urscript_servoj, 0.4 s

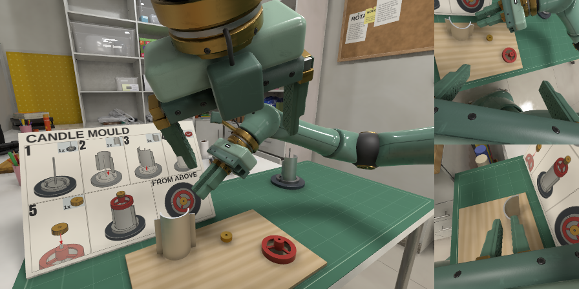R joints 83 19 -64 94 -118 72 -37, 559 77 906, 11 75 -65, 99 -14 1, 15. L joints 99 55 -41 143 134 -104 -84, 385 130 1053, 35 -52 -77, -51 -80 31, 110. Torso joints 190. Camera 213 289 1105, 78 -58 -24, -59 -80 0
servoj([1.4410, 0.3392, -1.1105, 1.6487, -2.0651, 1.2546, -0.6521]) # right
rq_move(221) # right
servoj([1.7210, 0.9623, -0.7081, 2.5043, 2.3407, -1.8137, -1.4637]) # left
rq_move(0) # left
set_torso([0.190])

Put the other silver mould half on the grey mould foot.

servoj([1.4289, 0.2336, -1.1281, 1.5639, -2.0965, 1.2458, -0.6815]) # right
servoj([1.7225, 0.9624, -0.7067, 2.5040, 2.3424, -1.8132, -1.4638]) # left
